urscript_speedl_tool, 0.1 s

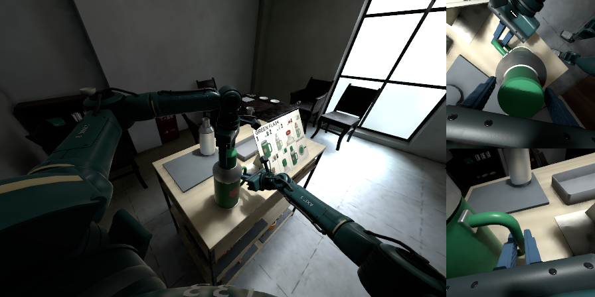R 94 499 488, -56 49 67, 77 1 64, 13. L 18 334 427, 0 100 1, -34 1 -94, 84. Base. Head 33 35. Camera 1445, 0 58 82, 100 0 0

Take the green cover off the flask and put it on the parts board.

speedl(in_tool([0.000, 0.000, 0.000, 0.00, 0.00, 0.00]), a=5) # right
rq_move(254) # right
speedl(in_tool([-0.007, 0.001, 0.006, 0.00, 0.00, 0.00]), a=5) # left
rq_move(153) # left
set_base([0.000, 0.000, 0.00])
set_head([0.00, 0.00])
